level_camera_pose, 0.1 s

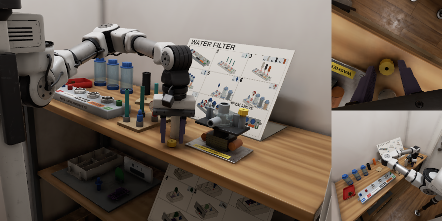R 33 339 805, 0 100 0, -100 0 -1, 39. Base. Camera 365, 1 31 95, 100 -5 0
R508585451500600500400500499039 B500500500

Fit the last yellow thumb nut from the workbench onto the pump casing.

R508587451
